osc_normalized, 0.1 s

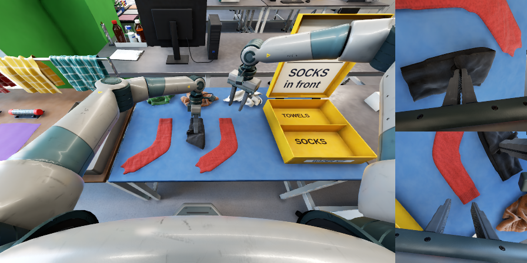R 634 -198 172, 1 0 -100, 65 76 1, 48. L 577 8 34, -37 0 -93, -93 1 37, 4. Base. Head 0 54. Camera 130 -1 651, 58 0 -82, 0 -100 0

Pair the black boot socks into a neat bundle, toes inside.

[0.000, 0.000, 0.000, 0.000, 0.000, 0.000, 0.25, 0.000, 0.000, 0.000, 0.000, 0.000, 0.000, 0.96, 0.000, 0.000, 0.000, 0.000, 0.000]
